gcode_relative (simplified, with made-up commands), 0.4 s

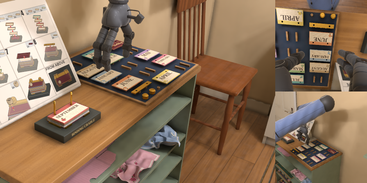R 674 -129 893, 0 1 -100, 19 98 1, 105, tips 0 -65 176, 15 63 178, -15 63 178. Camera 264 880 1346, 27 -84 -46, -94 -34 7

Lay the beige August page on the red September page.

G91 G1 X68.9 Y-25.8 Z-21.0 A0.0 B0.2 C-0.4 S105.4
